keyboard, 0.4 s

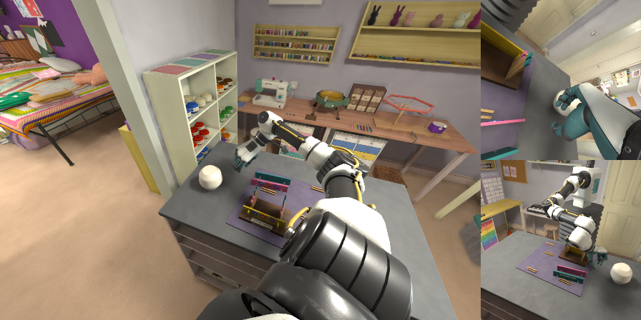R 13 540 573, -26 95 19, -74 -7 -66, 32, tips 15 23 124, 24 70 125, 6 70 126, -10 40 66, -21 39 59. Base. Head -49 41. Camera 655, 0 66 75, 100 0 0

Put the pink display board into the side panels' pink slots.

> d49 f11 s11 i1 q16 j1
